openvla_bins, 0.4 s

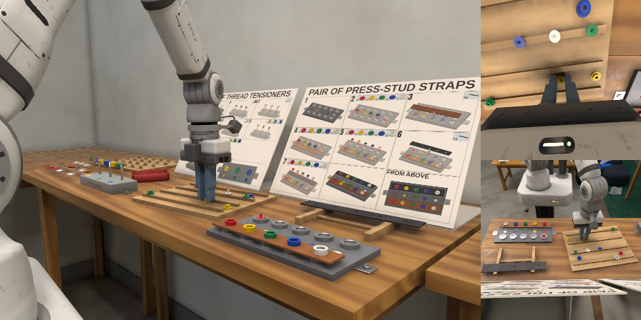R -74 75 818, 2 99 13, 74 8 -66, 14. Camera 212, -2 -99 -13

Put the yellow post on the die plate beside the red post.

128 130 128 128 128 128 32
